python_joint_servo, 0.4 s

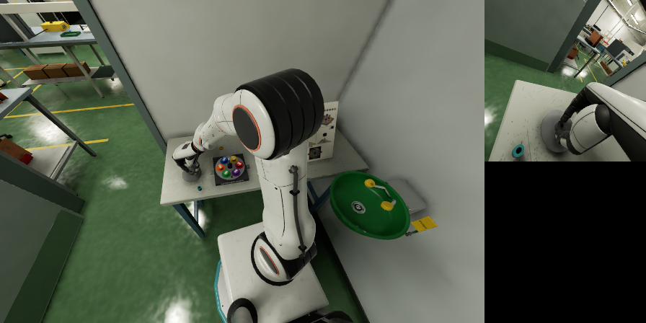R joints -18 14 124 57 28 -100, 529 256 42, -1 1 -100, 58 81 0, 9, tips 22 44 176, 23 85 178, 9 62 92, -14 59 82, -30 59 74. Torso joints 518. Base. Head -16 52. Camera 14 136 717, 58 -17 -79, -28 -96 0
arm.servo_j([-0.312, 0.251, 2.156, 0.997, 0.485, -1.739])
arm.gripper.move(0.009)
arm.move_thumb(0.022, 0.044, 0.176)
arm.move_index(0.023, 0.085, 0.178)
arm.move_middle(0.009, 0.062, 0.092)
arm.move_ring(-0.014, 0.059, 0.082)
arm.move_little(-0.030, 0.059, 0.074)
torso.move(0.518)
base.move(0.000, 0.000, 0.000)
head.move(-0.287, 0.915)

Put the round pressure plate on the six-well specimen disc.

arm.servo_j([-0.222, 0.096, 2.145, 0.704, 0.674, -1.608])
arm.gripper.move(0.000)
arm.move_thumb(0.024, 0.063, 0.171)
arm.move_index(0.026, 0.066, 0.171)
arm.move_middle(0.009, 0.063, 0.089)
arm.move_ring(-0.015, 0.061, 0.080)
arm.move_little(-0.030, 0.060, 0.072)
base.move(0.000, 0.000, 0.001)
